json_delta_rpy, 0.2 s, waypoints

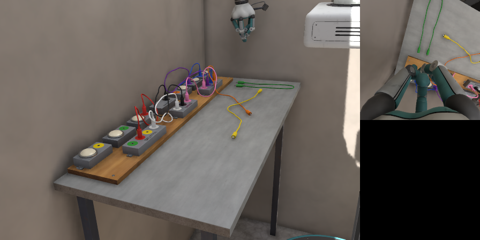R 478 -447 214, -11 -4 -99, 54 84 -10, 21, tips 0 20 115, -4 5 131, 8 12 146, 15 -15 89, -14 -4 147. Base. Camera 78 1074 473, 41 -83 -38, -91 -42 -5

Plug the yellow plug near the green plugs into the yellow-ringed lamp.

{"arm": {"position": {"x": -14.9, "y": 32.5, "z": -16.7}, "rotation": {"roll": -6.0, "pitch": 9.0, "yaw": 6.6}, "grip": 0.15, "thumb": {"thumb_x": 0.0, "thumb_y": 5.0, "thumb_z": -6.2}, "index": {"index_x": -11.5, "index_y": -0.7, "index_z": -12.3}, "middle": {"middle_x": 0.0, "middle_y": -0.1, "middle_z": 0.0}, "ring": {"ring_x": -2.8, "ring_y": -1.4, "ring_z": 3.8}, "little": {"little_x": 0.1, "little_y": 0.0, "little_z": 0.0}}}
